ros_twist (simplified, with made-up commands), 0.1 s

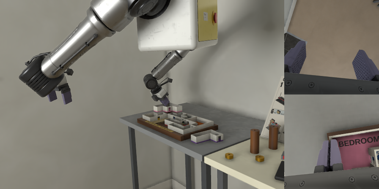R 310 -600 87, -31 -50 -81, -85 53 -1, 2. L 561 1 233, 0 -16 -99, -98 18 -3, 94. Base. Camera -282 861 462, 45 -87 -20, -89 -44 -6

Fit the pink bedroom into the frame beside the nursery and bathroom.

right_twist: {linear: {x: -0.001, y: 0.008, z: -0.057}, angular: {x: 0.00, y: 0.00, z: 0.00}}
right_gripper: {position: 0.000}
left_twist: {linear: {x: 0.000, y: 0.000, z: 0.000}, angular: {x: 0.00, y: 0.00, z: 0.00}}
left_gripper: {position: 0.094}
cmd_vel: {linear: {x: 0.000, y: 0.000}, angular: {z: 0.00}}
